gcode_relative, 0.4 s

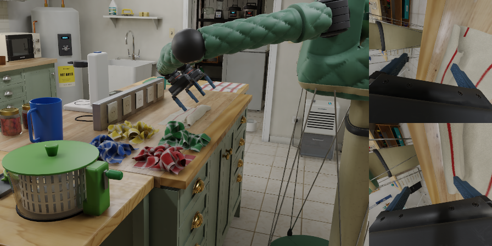R 627 -63 1016, -69 0 -73, 73 -1 -69, 110. L 628 130 1016, -69 -1 -73, 73 0 -69, 110. Base. Camera 139 1725 1400, 30 -91 -28, -95 -32 2

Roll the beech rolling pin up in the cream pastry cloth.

T1 G91 G1 X-41.9 Y4.5 Z-3.4 A0.0 B10.0 C0.0 S110.0
T2 G91 G1 X-41.6 Y-7.2 Z-3.4 A0.4 B9.7 C0.0 S110.0
